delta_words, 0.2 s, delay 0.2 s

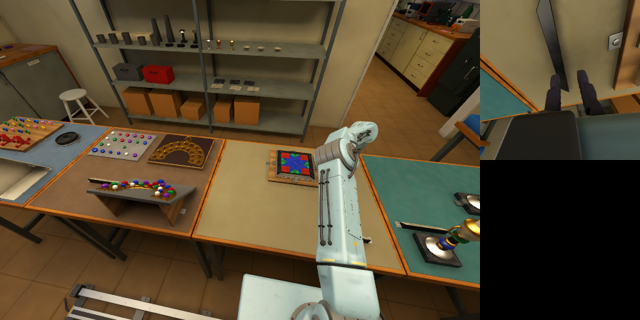R 500 652 624, -2 100 1, -96 -2 26, 25. Base. Camera 703, 0 71 71, 100 0 0

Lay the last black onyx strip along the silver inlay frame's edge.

R right 12 down 7 near 3 tipright 1 B500500500
